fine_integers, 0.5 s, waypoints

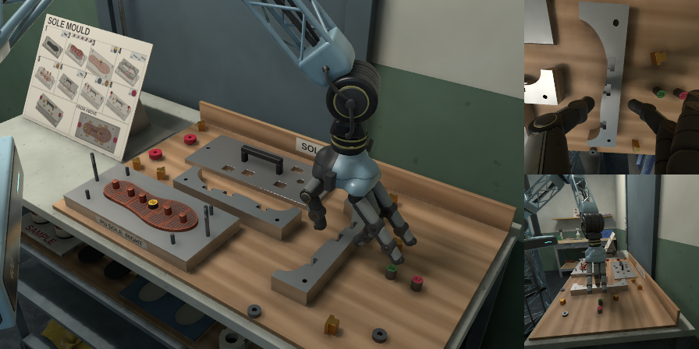R 702 73 83, -1 0 -100, 60 -80 0, 57, tips 0 -42 175, 30 123 159, 0 39 178, -30 125 157. Base. Camera 314 -640 729, 26 79 -55, 95 -32 0
70196,7335,8286,29805,9877,-138,5733,0,-4154,17542,3034,12291,15866,0,3908,17787,-3035,12470,15693,0,0,0

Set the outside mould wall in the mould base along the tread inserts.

70168,7321,5782,29783,9906,-90,4784,0,-3754,17542,3034,12525,15670,0,3408,17787,-3034,12437,15777,35,0,-2
